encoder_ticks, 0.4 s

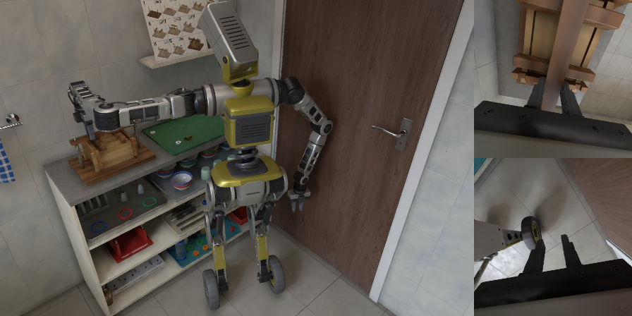R joints 16 45 -112 70 0 -23 106, 81 -330 466, 0 0 -100, 0 -100 0, 30. L joints 78 113 -77 93 94 -92 -84, 221 617 990, 0 0 -100, -91 -42 0, 27. Torso joints 412. Base. Camera -1228 371 1743, 81 -23 -55, -27 -96 0
2231,2558,772,2840,2047,1790,3249,30,2939,3331,1168,3109,3123,1005,1091,27,412,0,0,2048

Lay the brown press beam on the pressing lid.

2231,2558,772,2840,2048,1790,3249,30,2937,3331,1157,3109,3124,1019,1090,0,412,0,0,2048
